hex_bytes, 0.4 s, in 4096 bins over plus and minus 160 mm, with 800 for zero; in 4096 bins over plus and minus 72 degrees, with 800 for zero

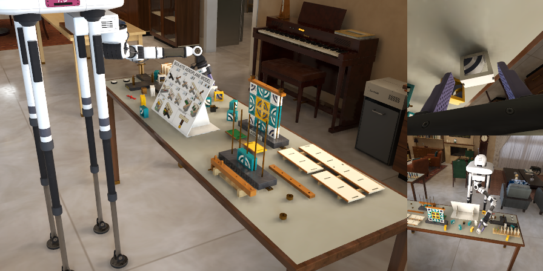R 53 822 2463, 39 91 -17, 39 0 92, 68. Base. Camera 883, 1 43 90, 100 -2 0

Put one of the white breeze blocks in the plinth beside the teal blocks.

7F37F985F8007FB7FA611800800800
